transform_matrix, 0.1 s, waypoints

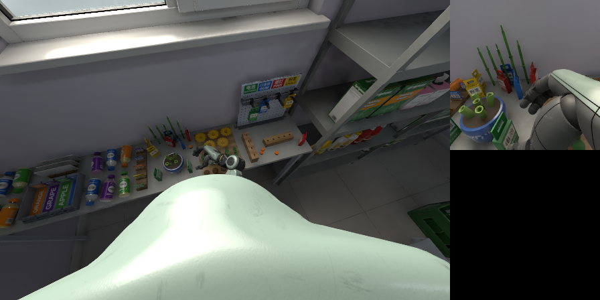R 485 93 918, -5 74 -67, 100 6 0, 64, tips 19 15 148, 31 97 150, 8 98 150, -14 48 79. Base. Camera 96 -10 1679, 50 -7 -87, -14 -99 0
matrix: -0.044 0.998 -0.046 0.485 0.670 0.064 0.740 0.093 0.741 0.002 -0.671 0.918; gripper: 0.064; thumb: 0.019 0.015 0.148; index: 0.031 0.097 0.150; middle: 0.008 0.098 0.150; ring: -0.014 0.048 0.079
base: 0.000 0.000 0.000

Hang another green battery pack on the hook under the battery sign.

matrix: -0.030 0.999 -0.033 0.483 0.670 0.044 0.741 0.111 0.742 0.000 -0.671 0.902; gripper: 0.065; thumb: 0.019 0.014 0.148; index: 0.031 0.098 0.149; middle: 0.008 0.099 0.150
